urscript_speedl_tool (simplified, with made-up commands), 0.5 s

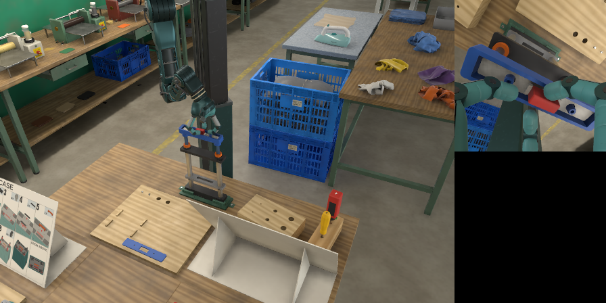R -104 813 1258, -1 100 5, -89 -3 46, 34, tips 0 -25 136, 23 13 136, -21 12 137. Base. Camera 1166, -1 59 81, 100 2 0

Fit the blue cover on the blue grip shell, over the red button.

speedl(in_tool([-0.002, 0.001, -0.040, 0.00, 0.00, 0.00]), a=5)
rq_move(197)
set_thumb([0.000, 0.000, 0.000])
set_index([-0.002, -0.002, 0.000])
set_middle([0.000, 0.000, 0.000])
set_base([0.000, 0.000, 0.000])
